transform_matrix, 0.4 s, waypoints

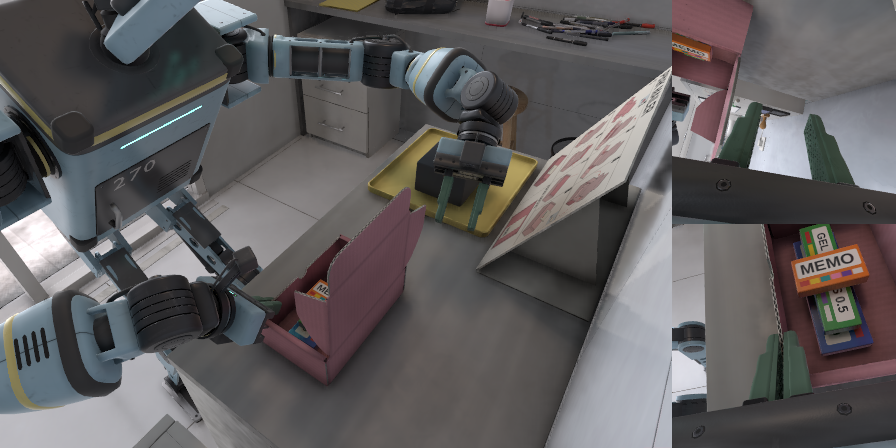R 495 -95 818, -1 71 -70, 100 0 -1, 2. L 674 158 902, 18 -79 -59, 97 24 -2, 40. Base. Camera 851 -364 1372, -47 58 -67, 80 60 -4
right matrix: 0.010 1.000 -0.006 0.495 0.701 -0.003 0.713 -0.095 0.713 -0.011 -0.701 0.818; gripper: 0.002
left matrix: -0.152 0.971 0.183 0.674 0.570 0.237 -0.787 0.158 -0.808 -0.016 -0.590 0.902; gripper: 0.040
base: 0.000 0.000 0.000

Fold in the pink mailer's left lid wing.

right matrix: 0.011 1.000 -0.005 0.496 0.702 -0.004 0.713 -0.096 0.712 -0.012 -0.702 0.818; gripper: 0.000
left matrix: -0.150 0.971 0.187 0.649 0.571 0.239 -0.786 0.133 -0.807 -0.011 -0.590 0.902; gripper: 0.048
